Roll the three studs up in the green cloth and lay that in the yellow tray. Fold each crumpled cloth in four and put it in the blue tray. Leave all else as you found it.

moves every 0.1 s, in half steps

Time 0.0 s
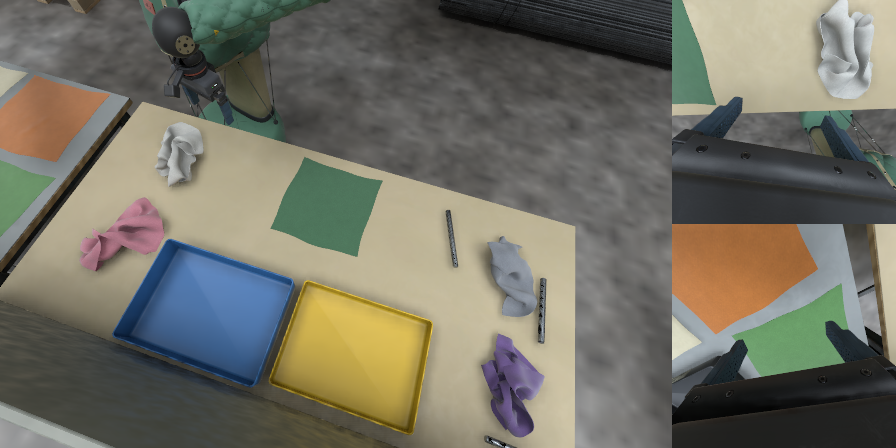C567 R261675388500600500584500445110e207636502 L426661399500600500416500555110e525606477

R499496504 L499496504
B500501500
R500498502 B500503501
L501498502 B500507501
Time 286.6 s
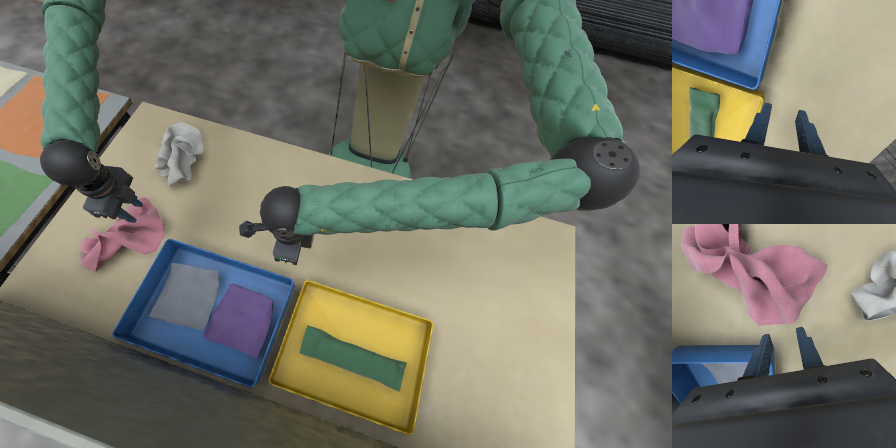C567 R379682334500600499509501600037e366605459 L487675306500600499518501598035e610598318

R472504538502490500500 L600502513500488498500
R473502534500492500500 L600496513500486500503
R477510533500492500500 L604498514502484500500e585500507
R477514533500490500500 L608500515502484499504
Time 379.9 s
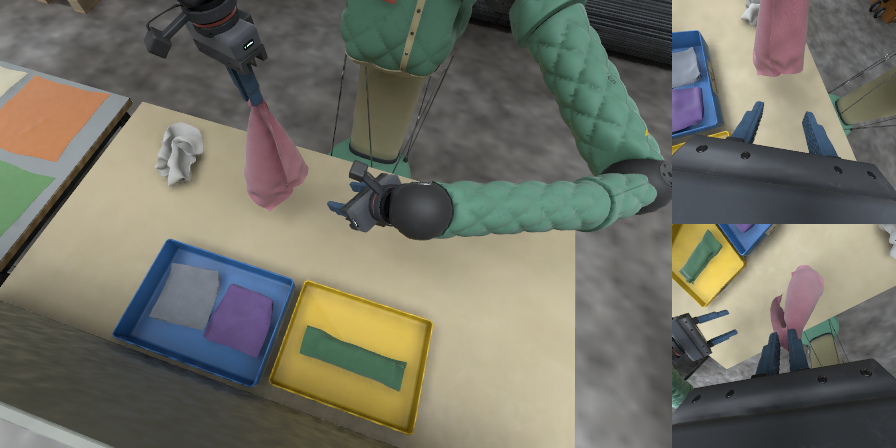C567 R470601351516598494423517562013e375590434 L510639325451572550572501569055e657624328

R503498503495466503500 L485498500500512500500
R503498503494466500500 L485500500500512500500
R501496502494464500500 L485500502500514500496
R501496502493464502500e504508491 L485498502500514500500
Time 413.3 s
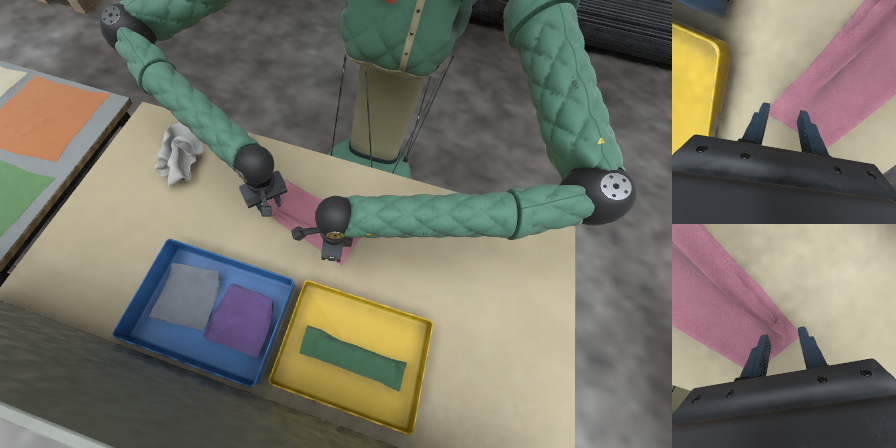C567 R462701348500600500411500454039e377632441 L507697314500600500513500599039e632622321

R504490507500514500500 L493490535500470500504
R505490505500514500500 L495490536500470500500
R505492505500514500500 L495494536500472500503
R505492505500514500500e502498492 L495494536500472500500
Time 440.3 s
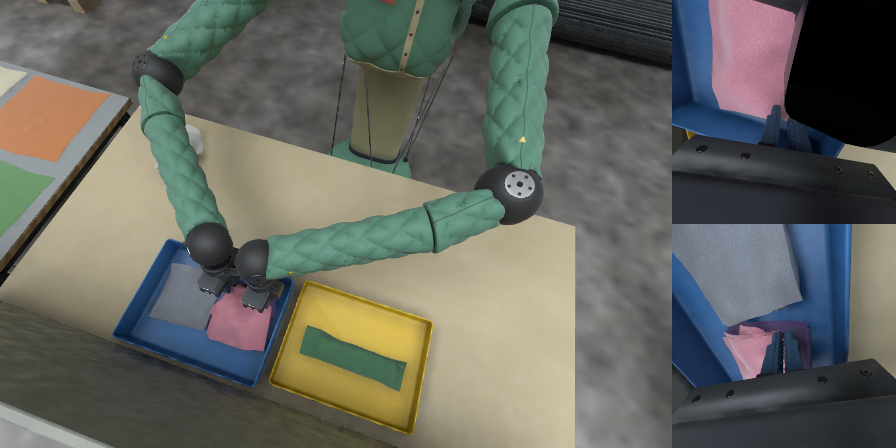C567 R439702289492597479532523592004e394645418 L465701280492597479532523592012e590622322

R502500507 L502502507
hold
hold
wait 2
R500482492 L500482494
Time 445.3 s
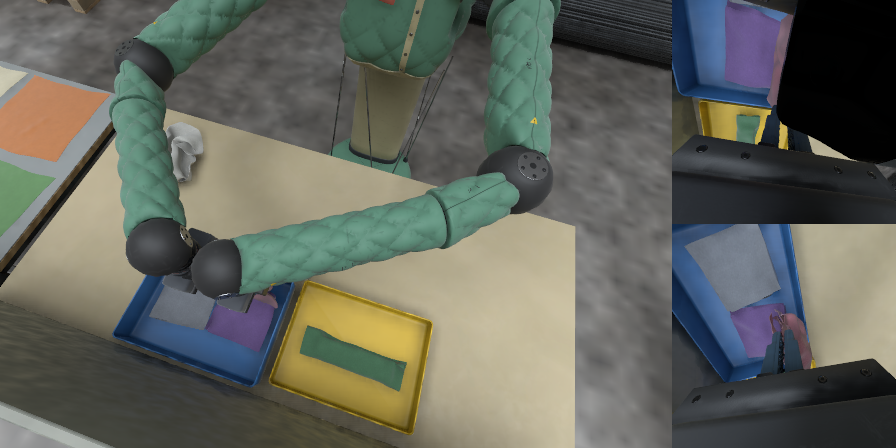C567 R441666292503599510532490594004e398628405 L466666283504599509533490594012e585608321

hold
hold
hold
R507500520 L507502520
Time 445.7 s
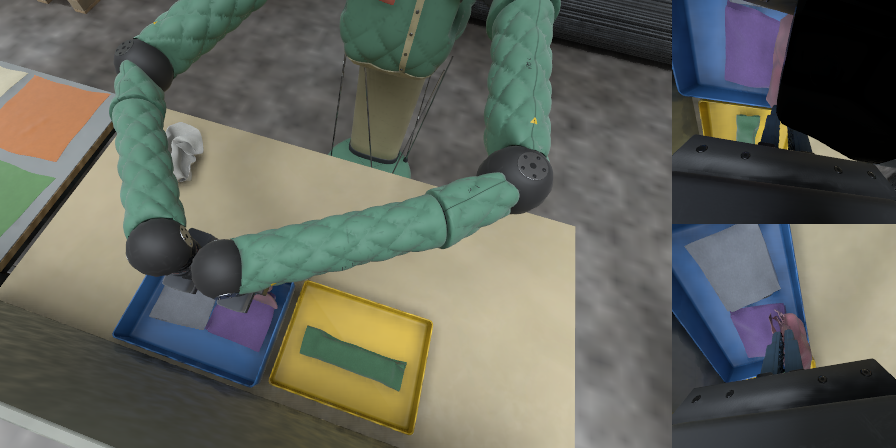C567 R441666292503599510532490594004e398628405 L466666283503599509533490594012e585608321

R513508536 L513508536e502514500
R513518536 L513518536502500500500e501520502
R513526524 L510524525e493524504
R504528501 L504528501e482520506
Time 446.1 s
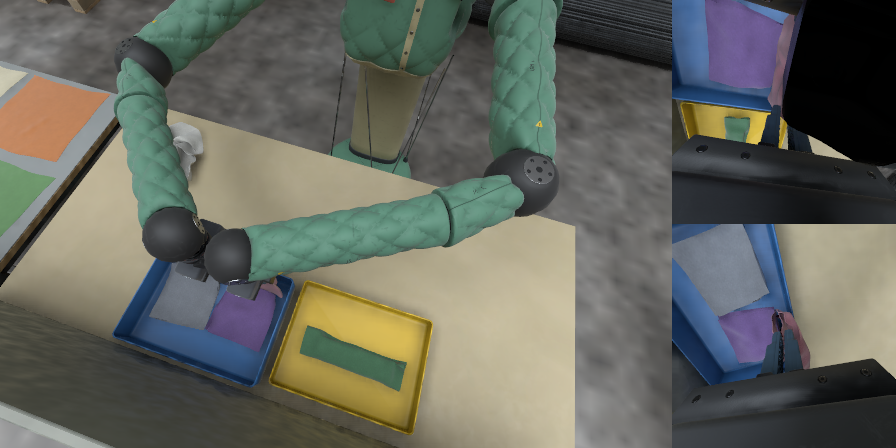C567 R443671298503599510532490594004e395631410 L468671290503599510533489594012e589610321

R497524481 L497524481e465522508
R489518468 L490518466e456520512
R488516464 L490518465e452512511
R490516465 L490516466e451514512
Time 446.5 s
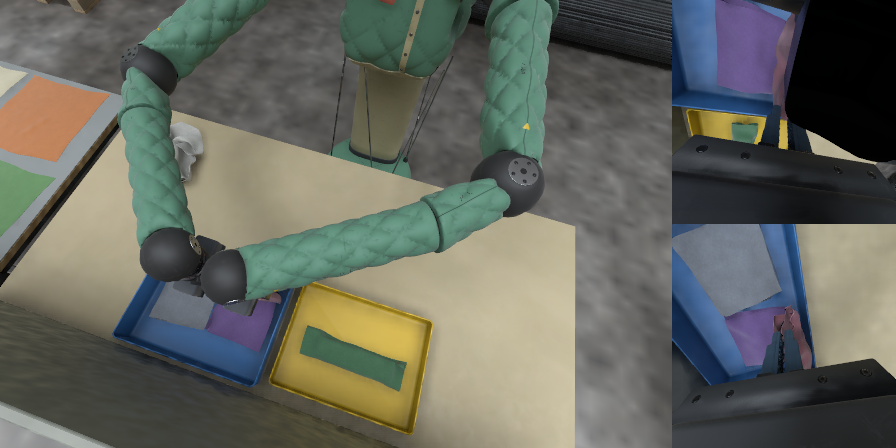C567 R441676291503599510532489594004e398632406 L466676282504599511533489594012e584612322

R490514465 L492516465e449518514
R490514466 L492516467
R494520467 L489520468
R492520467 L491520469
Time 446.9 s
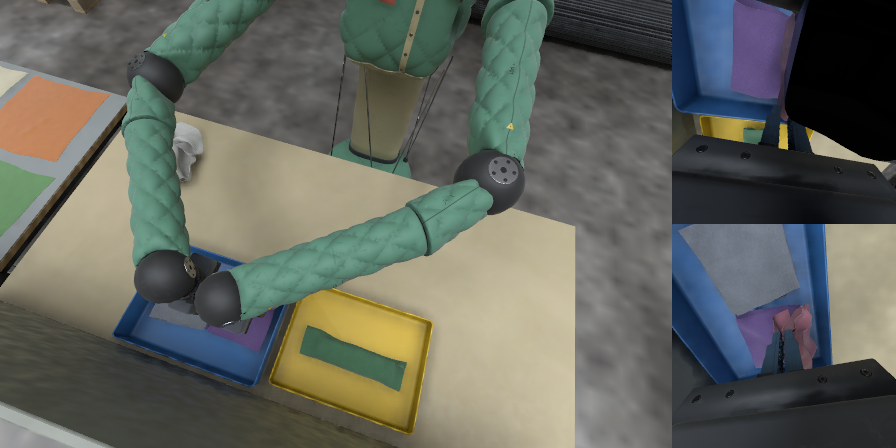C567 R438681283503599510532489594004e403633401 L463681274504599511533489594012e577614323

R492520467 L491520469
R491522469 L491522469
R493524471 L493524471
R493524471 L493526471
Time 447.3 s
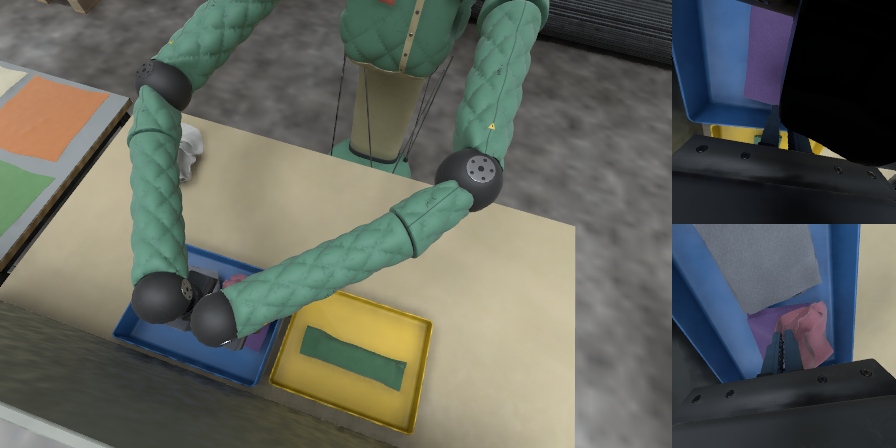C567 R436686276503599510532489594004e408634396 L461686267503599511533489594011e570617326

R492526473 L495526472
R494526474 L494528476
R492528473498500501500 L494528476496500501500
R494530476496500501500 L495528478
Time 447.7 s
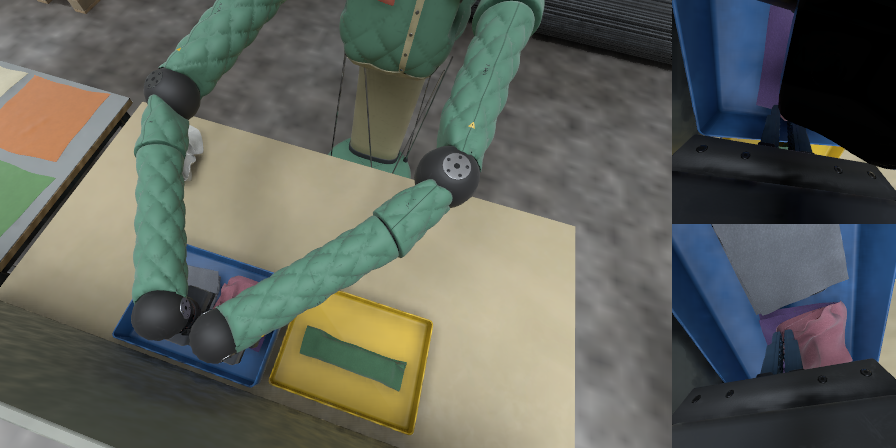C567 R433693270503599510532490594004e414635392 L459693261503599510533490594012e561620330

R495532478496500501500 L497530481496500501500
R494532482496500501500 L498532483496498501500
R498530485495500503500 L499532487496500501500
R500518492 L503518497
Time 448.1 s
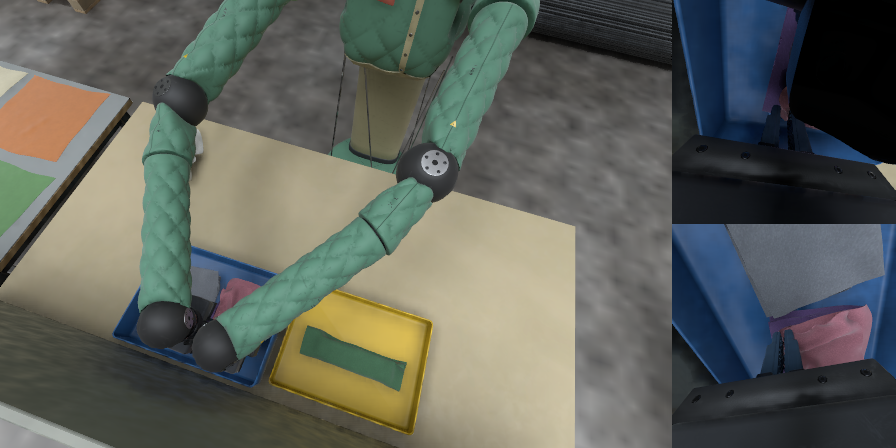C567 R432701266502600507532493594004e418637389 L457701257503600508533492594012e553623334

R502504499 L503502503498500501500
hold
hold
hold
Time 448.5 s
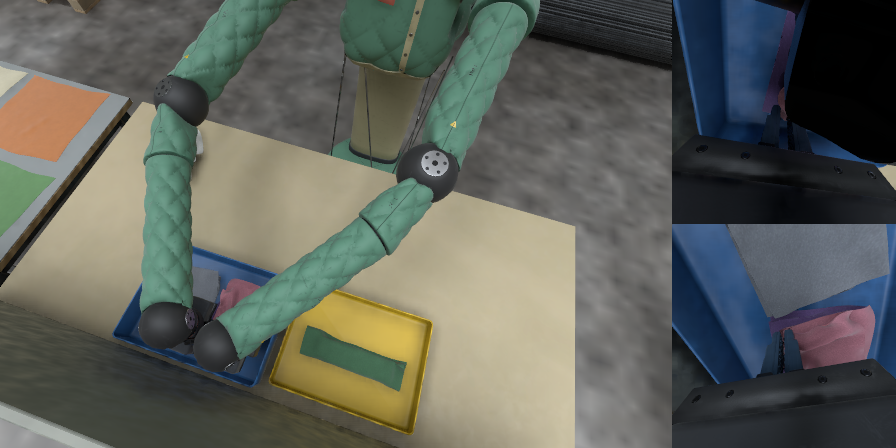C567 R432701266502600507532493594004e418637389 L457701257502600507533493594012e554624334

hold
R502502500498500501500 L503502505498500501500
R500506498496500501500e523500483 L504506501495500503500
R501504496494500500500 L504504499493500502500
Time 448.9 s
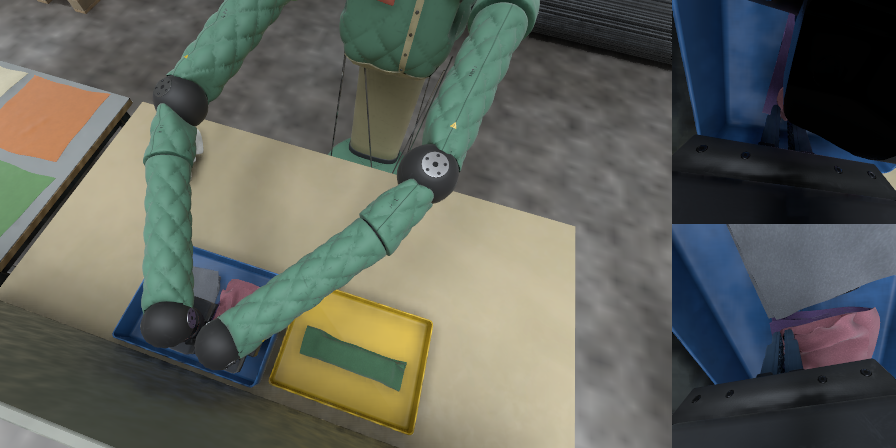C567 R432703265502600505532495595004e418638390 L457702256502600505533494594012e554624334

R501500496493500502506 L504500501493500502509
R500498498 L502496500
R499496498498500501514 L502496499498500501510
R499496496 L502496499498500501500
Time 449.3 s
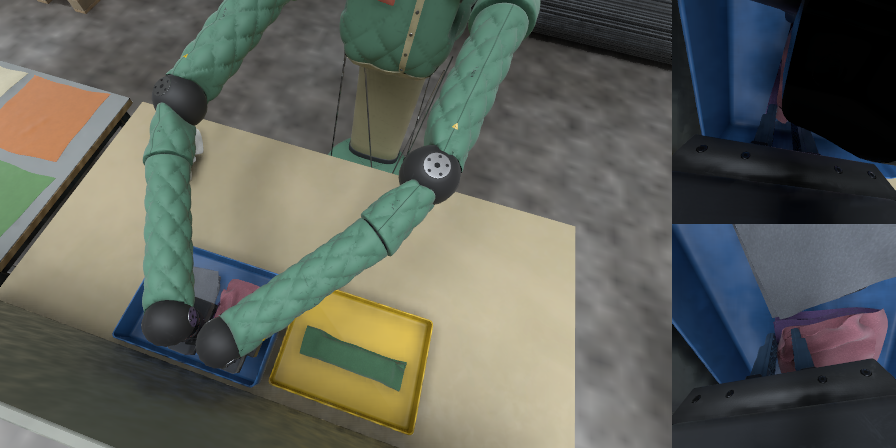C567 R431703264500600502532498595021e417638390 L456703255500600502533498594022e555625333

R501496496498500501507 L504496499498500501506
R503496497 L504494501498500501500
R502496499 L504494501
R502494500498500500500
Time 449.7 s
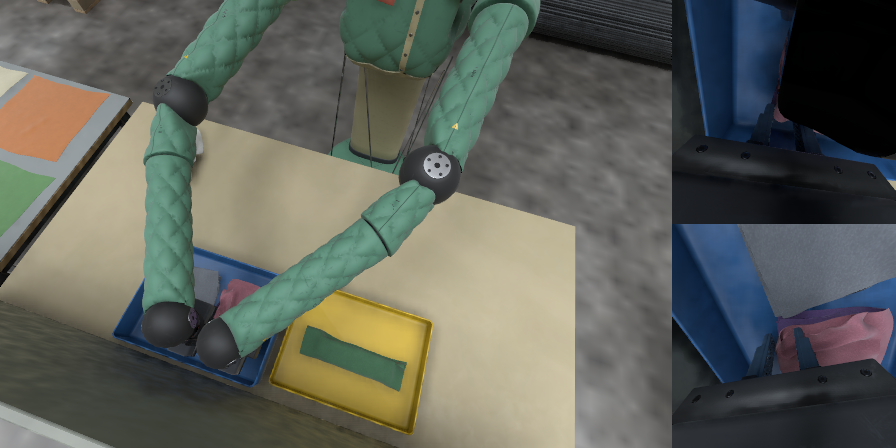C567 R431703263500600501532499595028e418637390 L456703254500600501533499594028e555625333

hold
hold
hold
R503488497498500501500 L504488499496500501503e455498524
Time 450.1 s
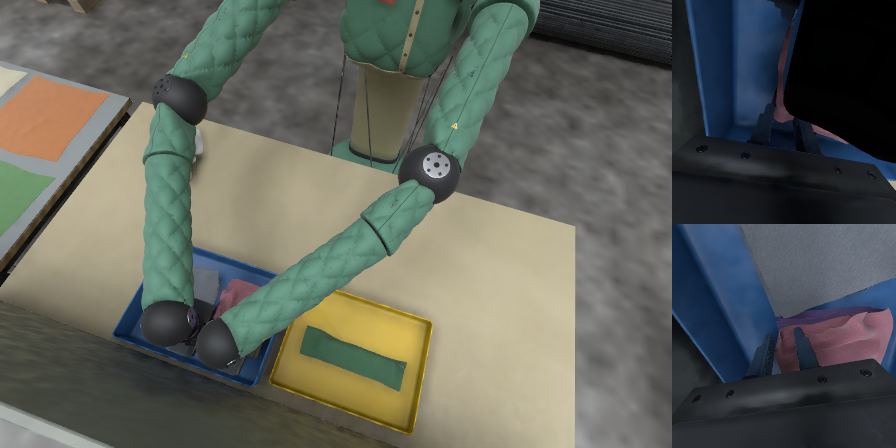C567 R431703263500600500532500595028e417638390 L456703254500600500533500594028e555625334

R501480494493500502503 L501476496491500502500e467490516
R500468498491500502500 L502454499491500504500e485482502
R502462507493502502505 L505440503493500504500e499482498
R506458510495500503500 L509428506493500502500
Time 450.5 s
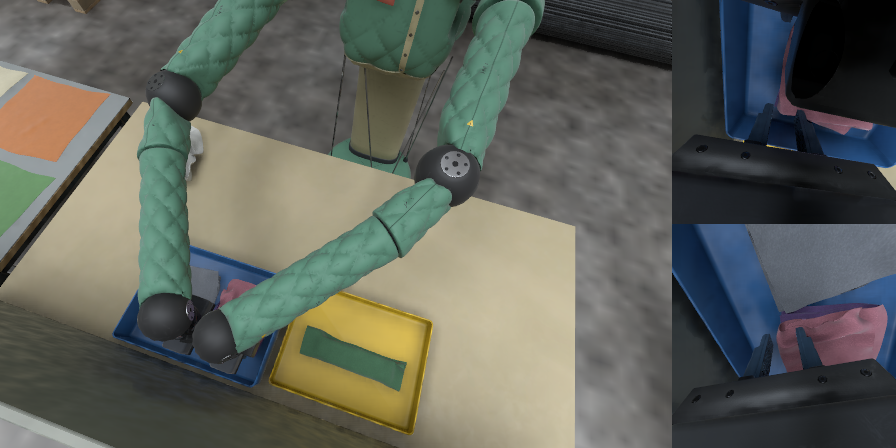C567 R431697263498600495533506594033e414636392 L456693253498600494533506594031e561619330

R507462512 L512424511495498503503
R508474517 L518436517498498501500
R509486521500500500505 L530452522500496500500
R510492525 L545464532502492500500
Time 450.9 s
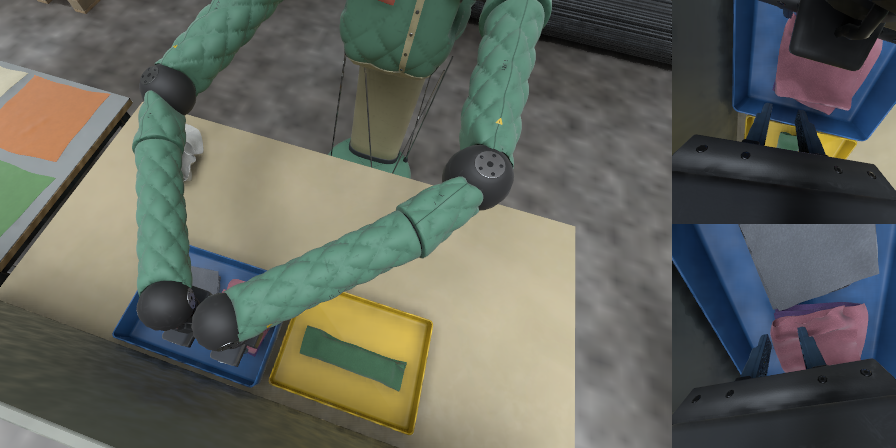C567 R432692266498600494532507594038e410635395 L460682256497600492531509595034e572613325

R511492530502500499503 L559470544504488501504e560494482
R513494530 L570474551504484499500
R513494530504500499500 L575476556504482499500
R510496525 L570482557506484501500
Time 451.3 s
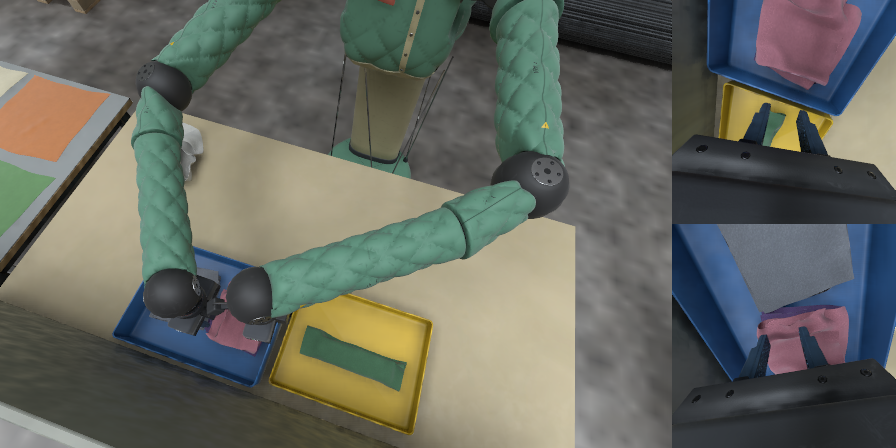C567 R434691272498600496532504595041e407636399 L475676268498600493519507598038e592610320

R507498520502500499500 L569484555506486501500
R506498516502500499500 L568488556504486499500e561502495
R507498514502500499503 L569490561504486499503
R507498514 L568488565504488499500
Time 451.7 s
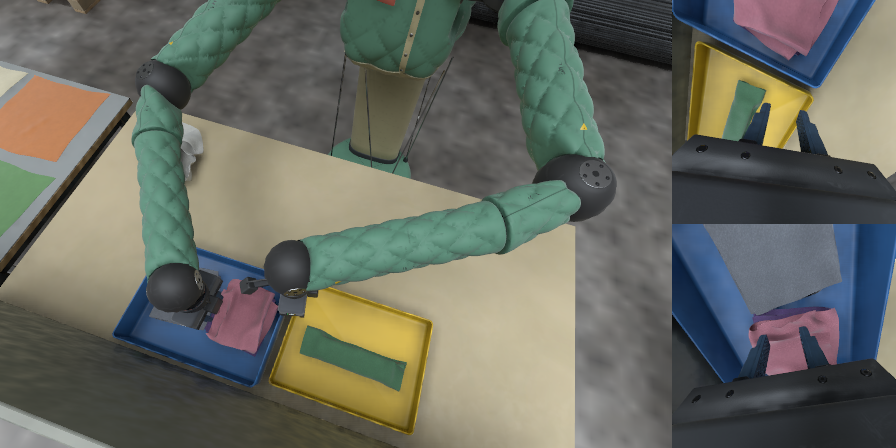C567 R435692275499600497532503595042e405637401 L488674278498600495510505599038e610609318

R507498514502500500500 L572488568504486499500
R505498512502500500500 L572490568504486499500e565504504
R505498512502500499500e514498487 L572492568506488500500
R504500509 L568490567504488499500
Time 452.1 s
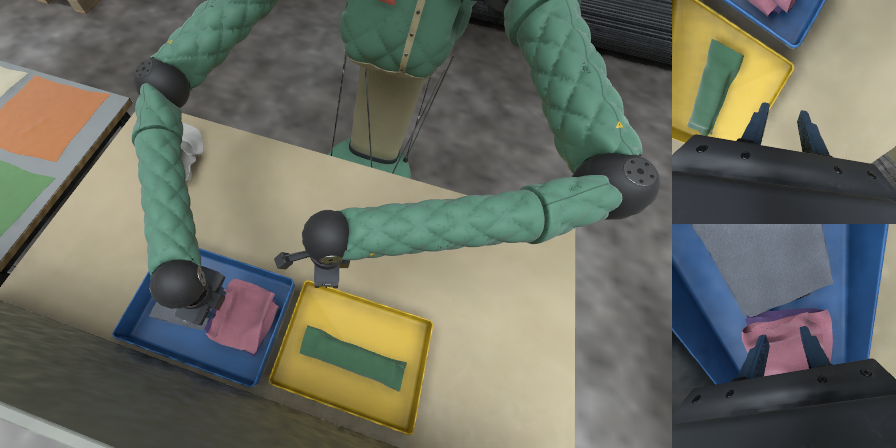C567 R436692278500600499532501595044e404637402 L503672292499600497500503600041e628608319

R504498507 L563490561504488499500
R504502509502500500500 L556494555504490499500
R502500509 L551494550504490499500
L541496541502492499500
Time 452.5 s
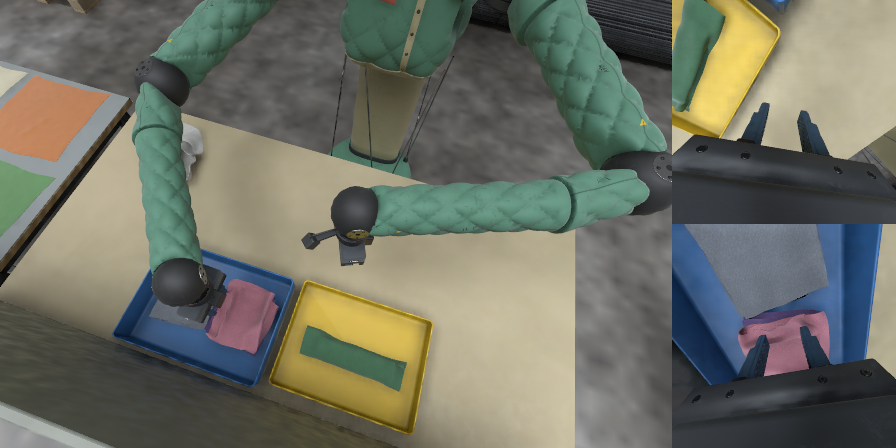C567 R436693279499600500532500595044e404637402 L515671304499600499492501600041e641608321

R503498505 L531496533502494499500
L518496519
hold
hold
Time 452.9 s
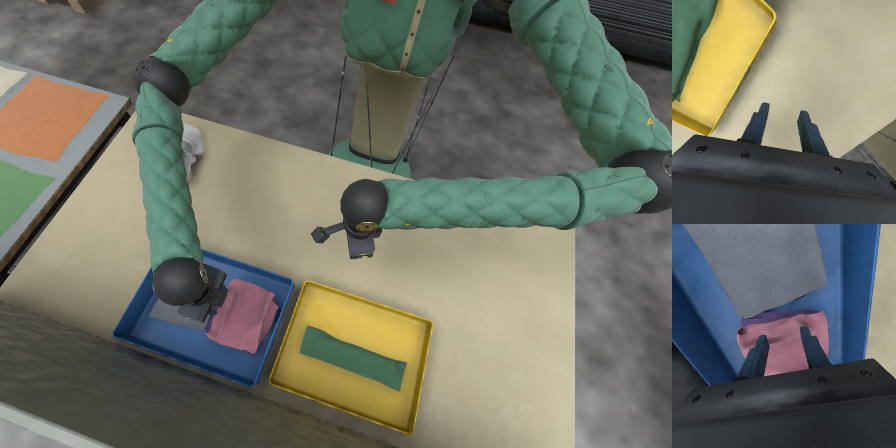C567 R437693279499600500532500595044e403638403 L519671308499600500489500599041e645609322

hold
hold
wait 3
R499510498500500500514
R496524493500500500525
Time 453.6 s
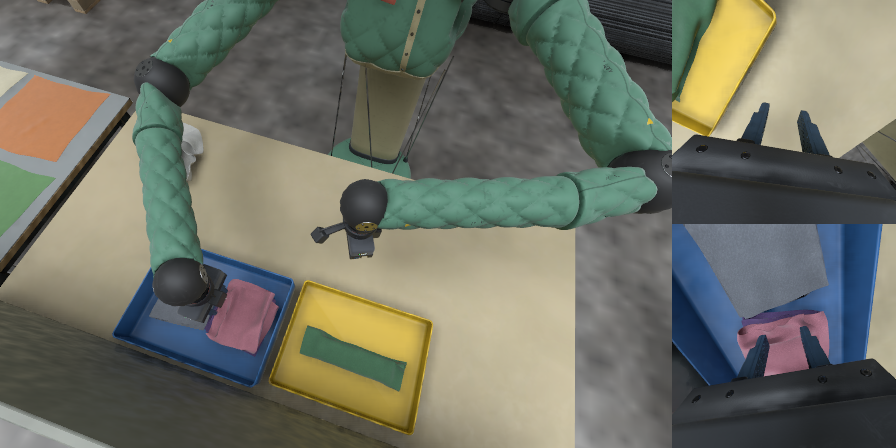C567 R437693279499600500532500595044e404638402 L519671308500600500489500599041e645609322

R497532489
R496532491
R499528496
R500524500
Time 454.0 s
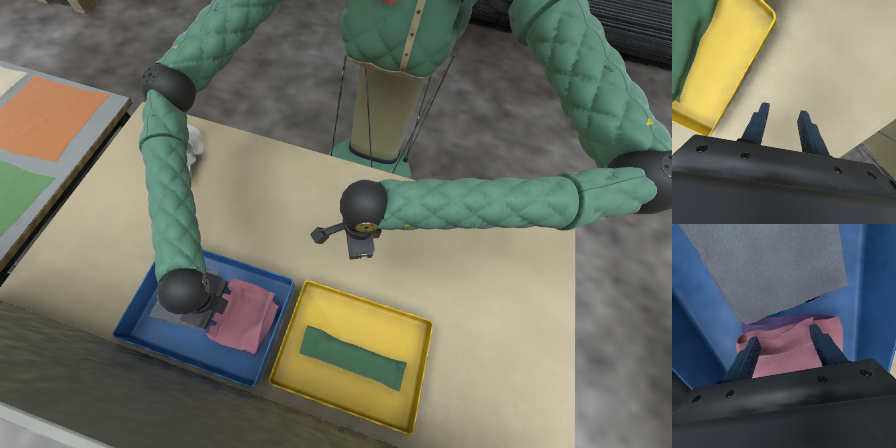C567 R436702277500600500532500595069e406641401 L519671308500600500489500599041e645609322

R502518500
R501516502
R501512502
R500510502
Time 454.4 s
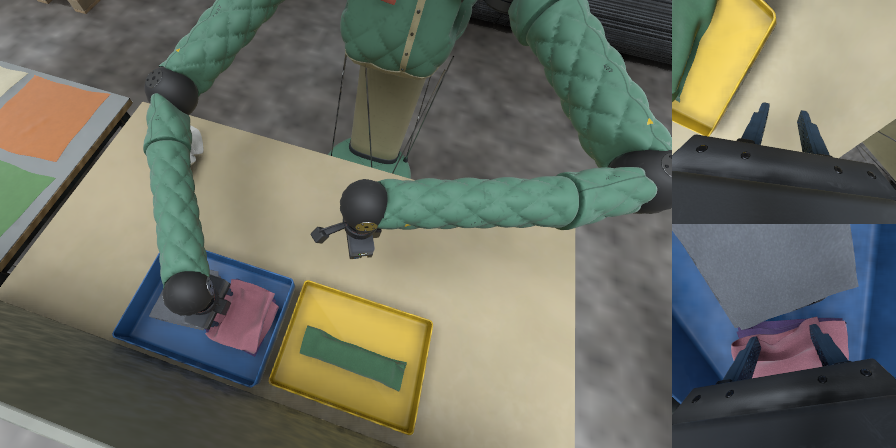C567 R436706277500600500532500595069e407643401 L519671308500600500489500599041e645609322

hold
hold
hold
R501500504500500500504
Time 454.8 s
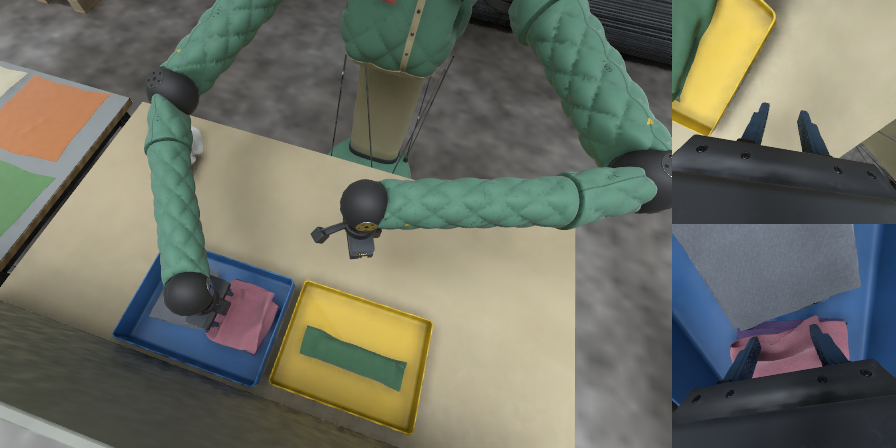C567 R436706277500600500532500595069e408643401 L519671308500600500489500599041e645609322

R503500505500500500508
R502500507
R502500507500500500504
R502500507
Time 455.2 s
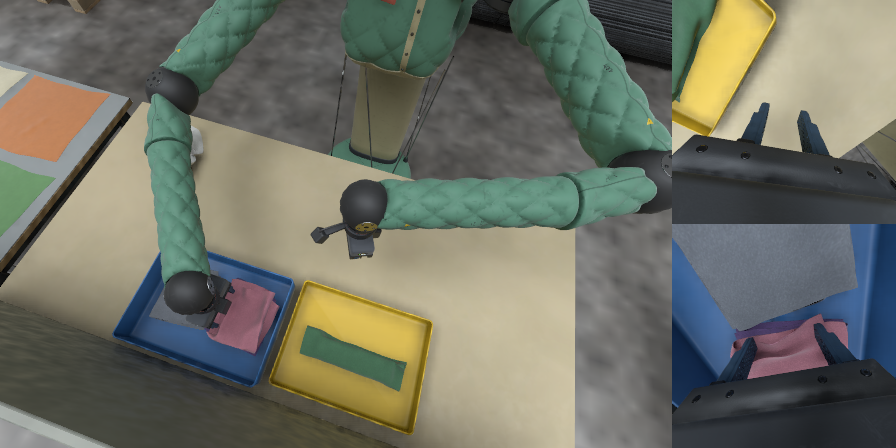C567 R436706277500600500532500595080e407643401 L519671308500600500489500599041e645609322

R502500507500500500504
R502500507
R502500507500500500505
R502500507
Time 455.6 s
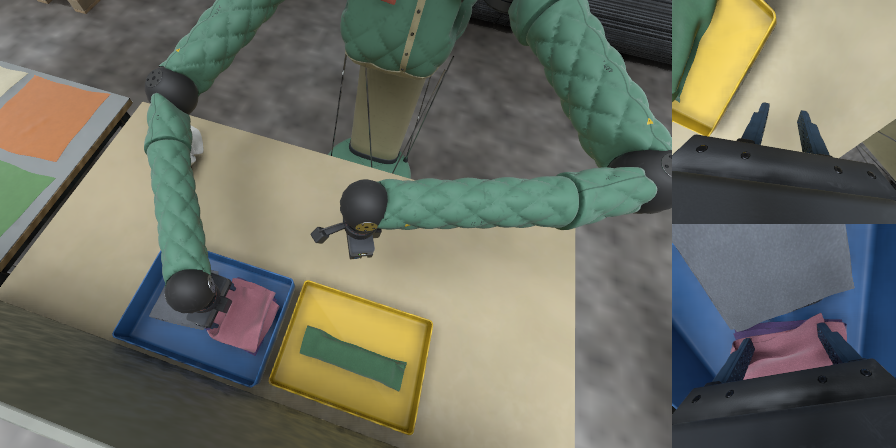C567 R436706278500600500532500595088e407643402 L519671308500600500489500599041e645609322

R504500507500500500504
R504500509
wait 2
R501500504
hold
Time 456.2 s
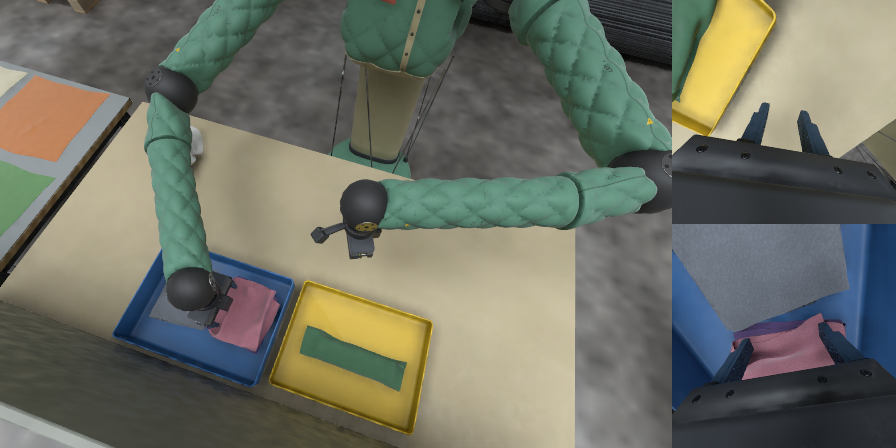C567 R437706279500600500532500595092e406644403 L519671308500600500489500599041e645609322

hold
R501482502
R501462504500500500497
R499446504
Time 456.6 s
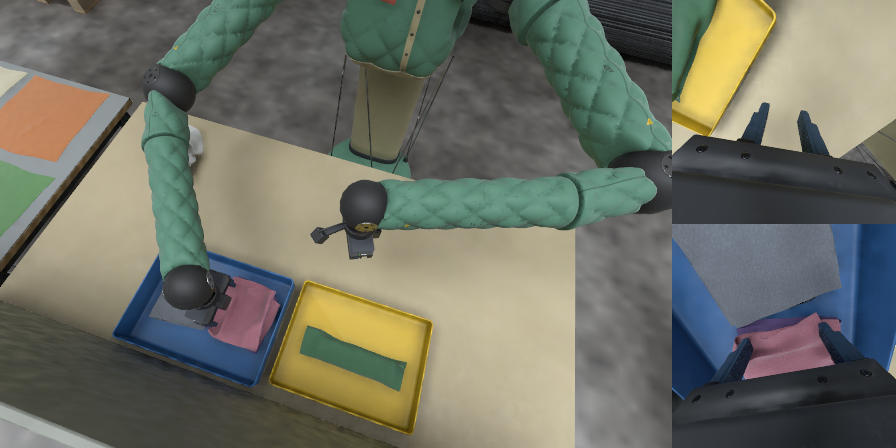C567 R437702279500600500532500595089e405642403 L519671308500600500489500599041e645609322

R499434506500500500491e501472486
R498420510
R496414516500500500494
R497432522
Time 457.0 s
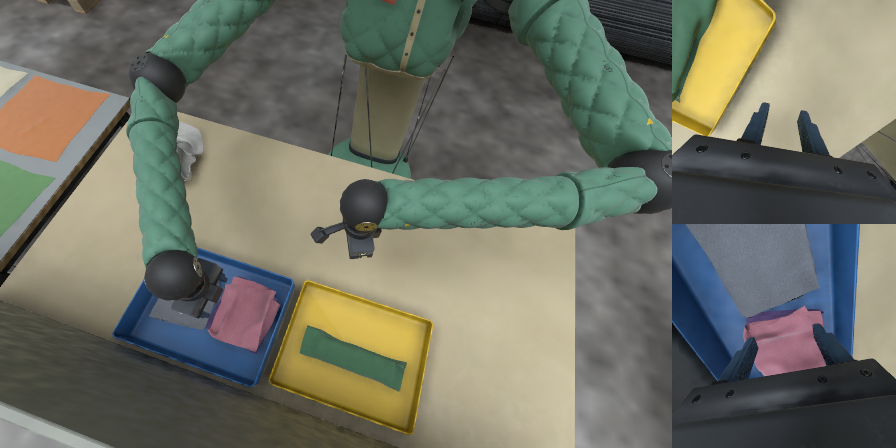C567 R436686282500600500532500595077e402636404 L519671308500600500489500599041e645609322

R491452529500502500495
R483472541500504500500
R476480554500504500495
R468484568500506500500
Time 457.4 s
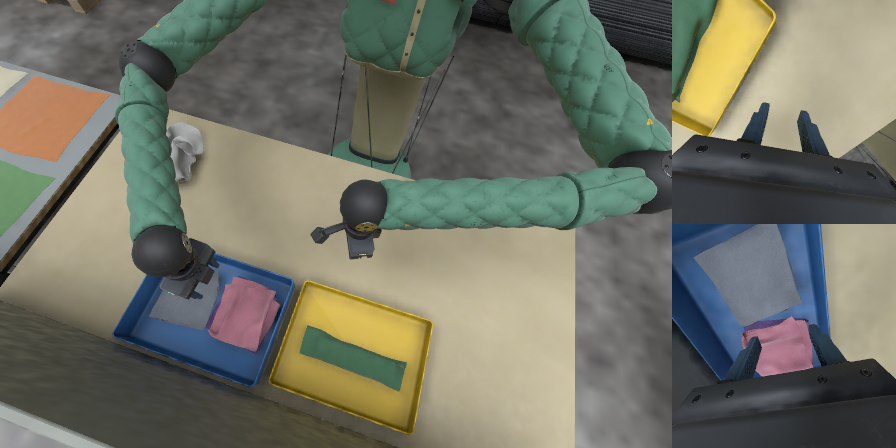C567 R432680291500600500535501594067e395634411 L519671308500600500489500599041e645609322

R463484579500508500495e458496553
R459486589502510500500e455498563
R458486593502512499496e458502568
R458490594500512498500e458502576 L501498502
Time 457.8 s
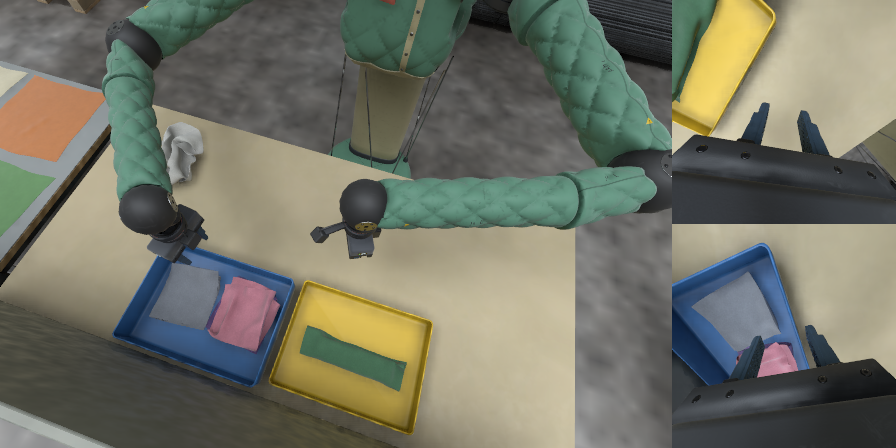C567 R424678308500600500541500591058e383633428 L519671308500600500489500599041e645609322

R458492594500510500496
R460494593502510500500
R463496590502510499497
R465496588500510498500
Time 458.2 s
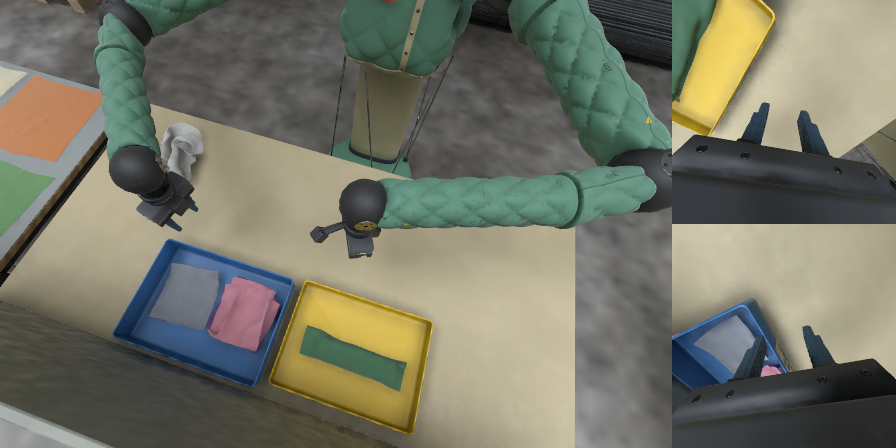C567 R415677328500600500548500588051e374631447 L519671308500600500489500599041e645609322

R467500591500510500496
R468500595500510500500
R467502597502510500497
R467502597502512500500
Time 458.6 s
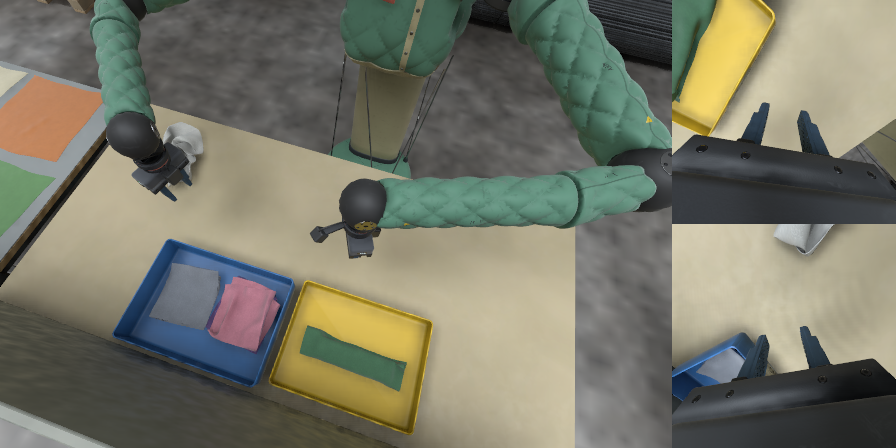C567 R406678350499600500556500583044e368628468 L519671308500600500489500599041e645609322

R468504595500512500500
R472502588500510498500e487474577
R476502579500508498497e489470567
R479500565502506500500
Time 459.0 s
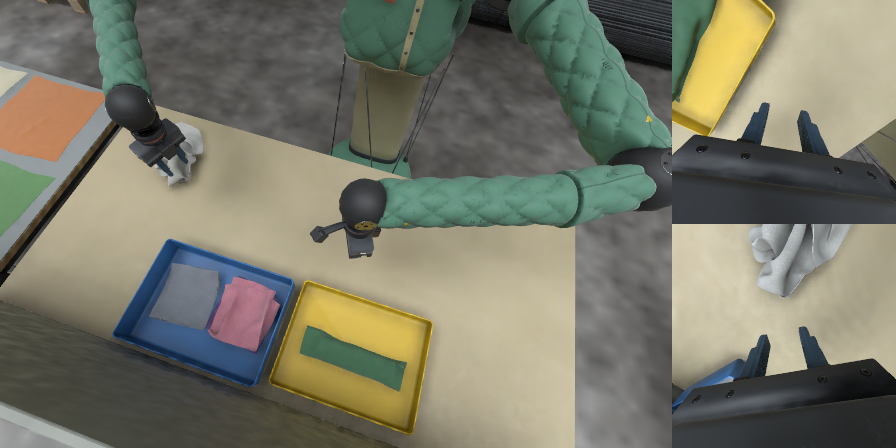C567 R400679368500600499561500579041e364621488 L519671308500600500489500599041e645609322

R485500550502506500500
R493498527
hold
hold
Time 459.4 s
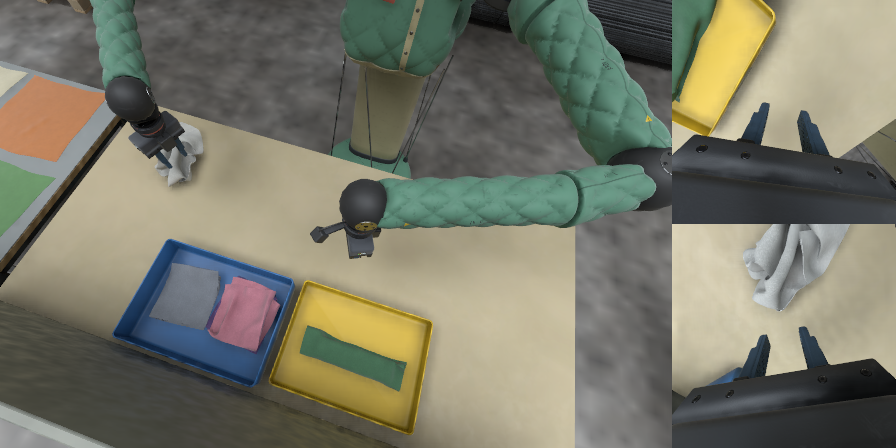C567 R399680373500600500563500578041e364618495 L519671308500600500489500599041e645609322

R502496500
R501496504
R491500520500504500500
R478506538500508500500
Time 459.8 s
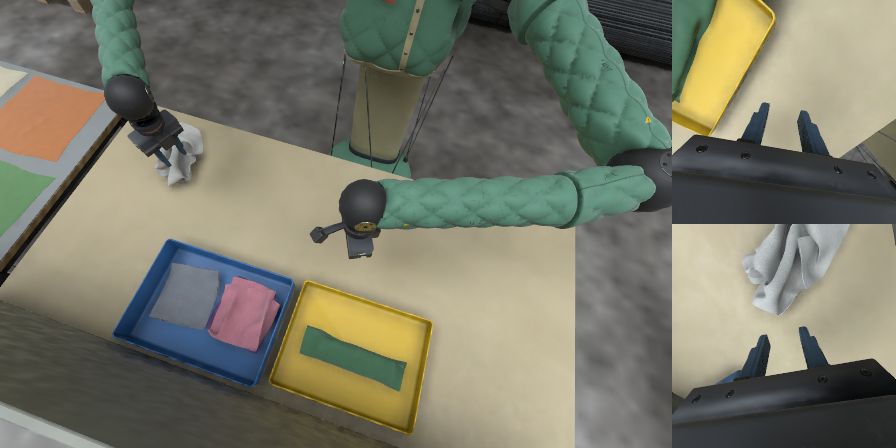C567 R397680376500600500565500576041e363618497 L518671308500600500489500599041e645609322

R466512553500512500500
R461514562500514500500
R461514564500514500500
R461512562500514502500
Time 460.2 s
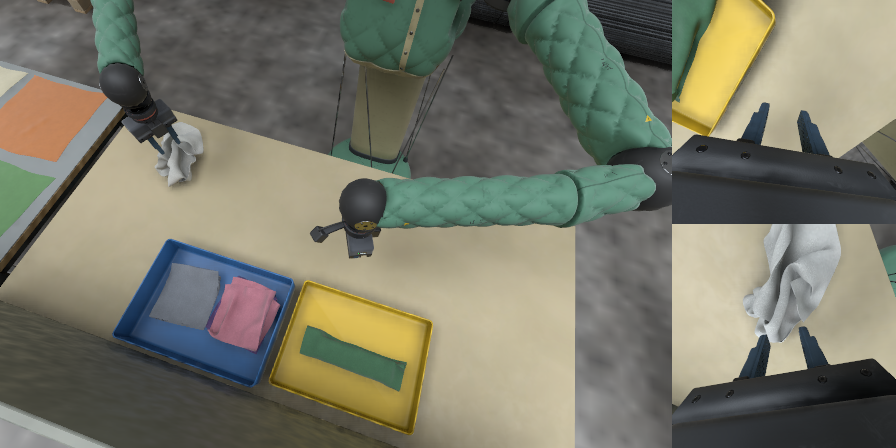C567 R388684389500600500572500569041e364611510 L519671308500600500489500599041e645609322

R468510552500510502500
R476508539500508500500
R488504522
R496498507500502500500
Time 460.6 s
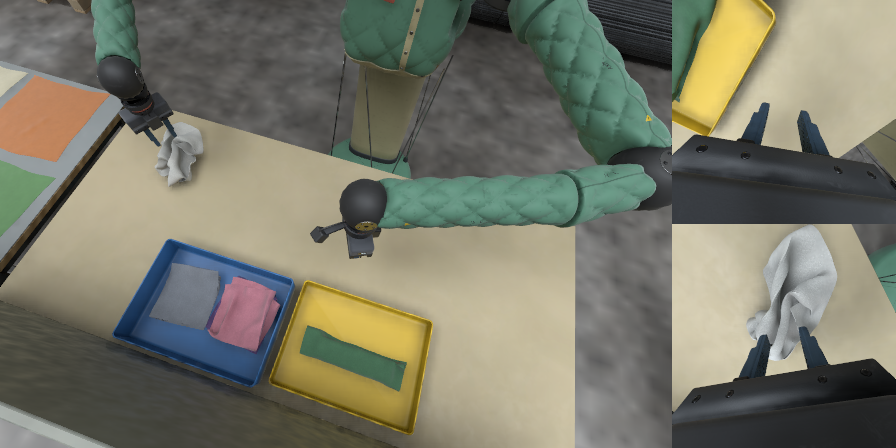C567 R384686395500600500575500566041e365606518 L519671308500600500489500599041e645609322

R502496500
hold
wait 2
R504496501
hold
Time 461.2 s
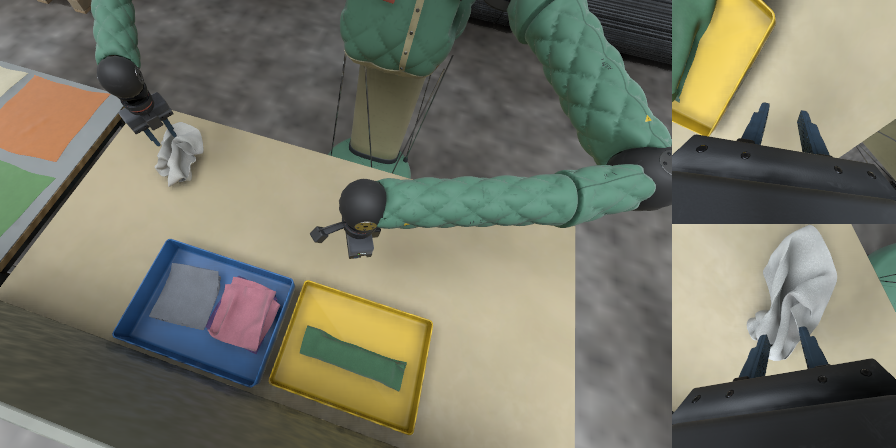C567 R384686396500600500575500566041e365606519 L519671308500600500489500599041e645609322

R504496501
hold
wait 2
R505502503507496496497
R509508504513492489500
